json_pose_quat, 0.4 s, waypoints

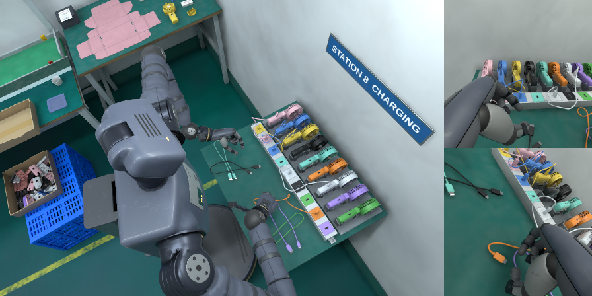R 325 0 37, -2 1 -100, 69 72 0, 12, tips 17 28 106, 17 65 108, 7 44 74, -10 40 66, -21 39 60. L 296 237 142, 39 -60 -70, -91 -39 -18, 10, tips 15 -29 124, 16 -63 125, 6 -44 74, -9 -40 66, -22 -39 60. Base. Camera 234 -307 1224, -1 47 -88, 96 -25 -14
{"right": {"position": [0.325, 0.000, 0.037], "rotation": [0.009, -0.371, -0.929, -0.003], "gripper": 0.012, "thumb": [0.017, 0.028, 0.106], "index": [0.017, 0.065, 0.108], "middle": [0.007, 0.044, 0.074], "ring": [-0.010, 0.040, 0.066], "little": [-0.021, 0.039, 0.060]}, "left": {"position": [0.296, 0.237, 0.142], "rotation": [0.141, 0.750, -0.536, 0.361], "gripper": 0.010, "thumb": [0.015, -0.029, 0.124], "index": [0.016, -0.063, 0.125], "middle": [0.006, -0.044, 0.074], "ring": [-0.009, -0.040, 0.066], "little": [-0.022, -0.039, 0.060]}, "base": [0.000, 0.000, 0.000]}

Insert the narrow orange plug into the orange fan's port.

{"right": {"position": [0.323, 0.004, 0.028], "rotation": [0.003, -0.377, -0.926, -0.002], "gripper": 0.010, "thumb": [0.017, 0.029, 0.106], "index": [0.018, 0.064, 0.108], "middle": [0.006, 0.044, 0.074]}, "left": {"gripper": 0.002, "thumb": [0.016, -0.035, 0.122], "index": [0.016, -0.057, 0.123], "middle": [0.006, -0.043, 0.072], "ring": [-0.010, -0.040, 0.064], "little": [-0.021, -0.039, 0.058]}}
